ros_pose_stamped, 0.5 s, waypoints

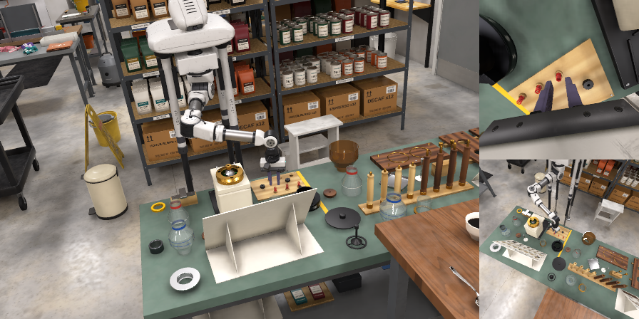R 724 210 63, -1 0 -100, -34 -94 1, 24. Base. Camera 2341 -200 1117, -87 14 -48, 22 97 -12
pose: {position: {x: 0.7238, y: 0.2096, z: 0.0632}, orientation: {x: 0.985, y: -0.173, z: -0.004, w: 0.003}}
gripper: {position: 0.0244}
base: {forward: 0.0000, left: 0.0000, turn_left: 0.000}

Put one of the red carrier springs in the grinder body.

pose: {position: {x: 0.7246, y: 0.2102, z: 0.0406}, orientation: {x: 0.985, y: -0.174, z: -0.004, w: 0.003}}
